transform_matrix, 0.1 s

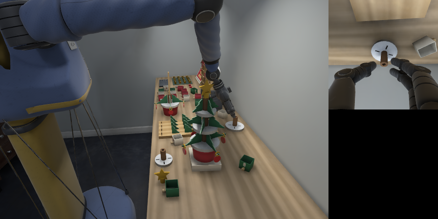R 939 -112 106, 43 -14 -89, 32 95 0, 36, tips 0 -30 177, 15 29 178, -15 29 178. Base. Camera 356 -969 611, 18 88 -43, 97 -23 -6
matrix: -0.843 0.317 0.434 0.939 0.283 0.949 -0.142 -0.112 -0.457 0.003 -0.890 0.106; gripper: 0.036; thumb: 0.000 -0.030 0.177; index: 0.015 0.029 0.178; middle: -0.015 0.029 0.178
base: 0.000 0.000 0.000

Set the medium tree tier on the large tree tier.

matrix: -0.844 0.317 0.434 0.948 0.283 0.948 -0.143 -0.114 -0.456 0.002 -0.890 0.089
